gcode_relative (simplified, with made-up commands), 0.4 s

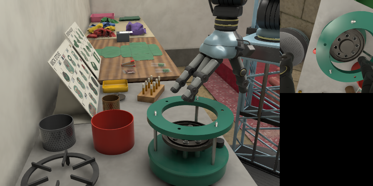R 620 43 231, 3 -1 -100, 91 -42 3, 152, tips 0 -92 176, 30 125 157, 0 90 178, -30 125 157. Base. Camera 1301 381 540, -66 -64 -39, -68 73 -3

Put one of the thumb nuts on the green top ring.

G91 G1 X48.6 Y-12.5 Z17.2 A-0.4 B0.3 C11.1 S131.2
M100 (thumb) 0.0 13.9 0.2
M100 (middle) 0.0 -13.8 0.1
